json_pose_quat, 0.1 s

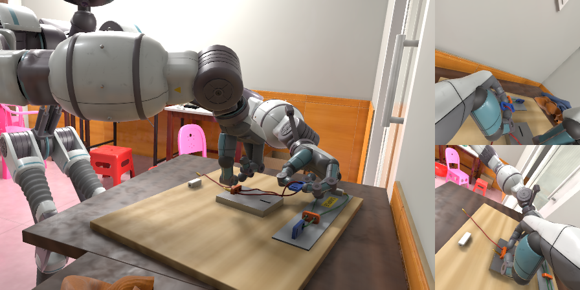R 844 -23 831, -1 2 -100, -2 100 2, 3, tips 24 41 133, 27 75 135, 9 54 92. L 946 41 830, 3 -93 -37, -100 -3 0, 7, tips 24 -37 134, 27 -74 136, 9 -56 79. Base. Camera 1256 -578 1078, -63 74 -24, 75 66 6
{"right": {"position": [0.844, -0.023, 0.831], "rotation": [0.007, 0.010, -1.000, -0.008], "gripper": 0.003, "thumb": [0.024, 0.041, 0.133], "index": [0.027, 0.075, 0.135], "middle": [0.009, 0.054, 0.092]}, "left": {"position": [0.946, 0.041, 0.830], "rotation": [0.393, 0.593, -0.575, 0.403], "gripper": 0.007, "thumb": [0.024, -0.037, 0.134], "index": [0.027, -0.074, 0.136], "middle": [0.009, -0.056, 0.079]}, "base": [0.000, 0.000, 0.000]}

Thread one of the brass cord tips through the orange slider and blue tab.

{"right": {"position": [0.816, -0.026, 0.829], "rotation": [0.001, 0.011, -0.999, -0.039], "index": [0.026, 0.076, 0.135]}, "left": {"position": [0.946, 0.040, 0.831], "gripper": 0.000, "thumb": [0.025, -0.044, 0.132], "index": [0.028, -0.069, 0.133]}}
